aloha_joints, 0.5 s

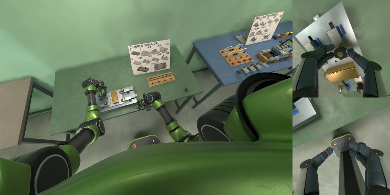R joints -16 -13 108 35 -75 118, 388 -70 111, 0 0 -100, -26 -97 0, 41, tips 0 -30 146, 12 28 146, -12 29 147. L joints 6 21 66 21 -62 138, 624 250 93, -12 6 -99, 86 -50 -13, 33, tips 0 26 145, 12 -24 147, -12 -24 146. Torso joints 833. Base. Camera 93 -15 957, 42 -11 -90, -25 -97 0
[0.099, 0.369, 1.155, 0.369, -1.080, 2.414, 0.26, 0.000, 0.026, 0.145, 0.012, -0.024, 0.147, -0.012, -0.024, 0.146, -0.279, -0.219, 1.883, 0.606, -1.313, 2.059, 0.33, 0.000, -0.030, 0.146, 0.012, 0.028, 0.146, -0.012, 0.029, 0.147, 0.833, 0.000, 0.000, 0.000]

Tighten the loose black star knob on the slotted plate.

[0.098, 0.369, 1.153, 0.368, -1.078, 2.419, 0.16, 0.000, 0.019, 0.145, 0.012, -0.015, 0.147, -0.012, -0.020, 0.146, -0.279, -0.219, 1.883, 0.606, -1.313, 2.059, 0.33, 0.000, -0.030, 0.146, 0.012, 0.028, 0.147, -0.012, 0.028, 0.146, 0.833, 0.000, 0.000, 0.000]
